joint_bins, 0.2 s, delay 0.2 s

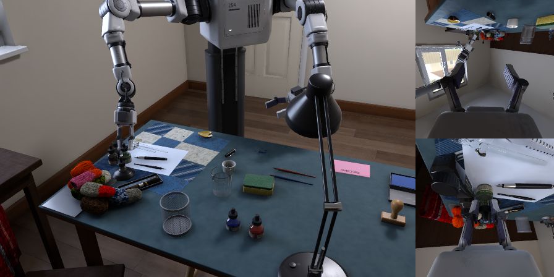R joints 123 65 91 -149 -14 104, 510 -661 58, 50 -22 -84, 40 92 0, 24. L joints 96 -15 65 94 -73 -147, 617 -103 146, -3 -97 -25, 100 -3 0, 80. Torso joints 679. Camera 1701 -728 734, -82 27 -50, 34 94 -4

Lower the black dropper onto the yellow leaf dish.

147 138 133 172 118 72 0 128 128 128 128 128 128 213 128
